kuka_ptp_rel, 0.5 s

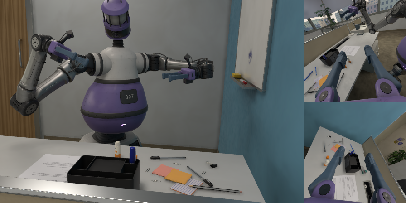R joints 16 56 35 127 -98 75 -19, 448 -404 1149, 89 37 -26, 45 -82 36, 57. L joints 87 38 -86 89 -11 54 -82, 489 12 1062, -24 -97 -11, -97 24 2, 50. Torso joints 150. Camera 1407 -783 1218, -77 59 -22, 60 80 3

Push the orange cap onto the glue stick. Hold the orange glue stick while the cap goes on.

R: PTP_REL {A1 21.83, A2 6.10, A3 -40.46, A4 -4.88, A5 -13.65, A6 3.04, A7 15.58}
R: GRIP(41.4)
L: PTP_REL {A1 -3.70, A2 -6.35, A3 -6.10, A4 5.58, A5 -5.98, A6 -25.07, A7 1.71}
SET_torso({t1 1.9})
